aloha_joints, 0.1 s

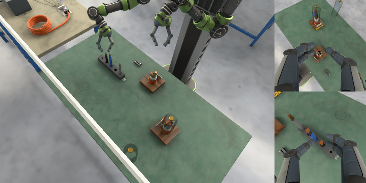R joints 23 24 61 49 -110 15, 617 -277 165, 46 45 -77, 70 -72 0, 29, tips 0 -24 146, 12 23 147, -12 23 147. L joints -39 -1 132 -25 -83 154, 478 72 380, 43 44 -79, 73 -68 2, 29, tips 0 24 146, 12 -22 146, -12 -23 146. Torso joints 842. Base. Camera 1062 469 1039, -37 -35 -86, -72 69 3
[-0.673, -0.010, 2.300, -0.440, -1.441, 2.685, 0.23, 0.000, 0.024, 0.146, 0.012, -0.022, 0.146, -0.012, -0.023, 0.146, 0.406, 0.415, 1.064, 0.848, -1.928, 0.256, 0.23, 0.000, -0.024, 0.146, 0.012, 0.023, 0.147, -0.012, 0.023, 0.147, 0.842, 0.000, 0.000, 0.000]

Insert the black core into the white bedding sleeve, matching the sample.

[-0.673, -0.009, 2.300, -0.440, -1.441, 2.685, 0.23, 0.000, 0.024, 0.146, 0.012, -0.023, 0.146, -0.012, -0.023, 0.146, 0.406, 0.423, 1.032, 0.841, -1.912, 0.236, 0.23, 0.000, -0.024, 0.146, 0.012, 0.023, 0.147, -0.012, 0.022, 0.147, 0.842, 0.000, 0.000, 0.000]
